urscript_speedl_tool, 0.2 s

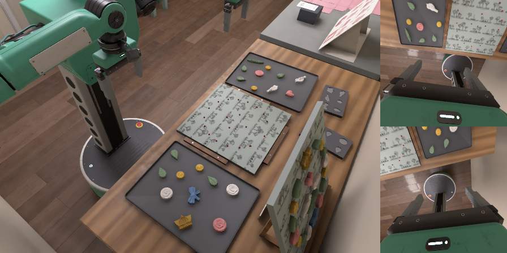R -192 500 573, 0 100 0, -62 0 -79, 110. L 168 496 912, 0 100 0, -62 0 -79, 110. Base. Camera 810, 0 77 63, 100 0 0

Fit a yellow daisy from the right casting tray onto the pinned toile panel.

speedl(in_tool([-0.007, 0.014, 0.002, 0.01, 0.00, 0.00]), a=5) # right
rq_move(0) # right
speedl(in_tool([-0.003, 0.013, -0.005, 0.01, 0.00, 0.00]), a=5) # left
rq_move(0) # left
set_base([0.068, 0.096, 0.04])
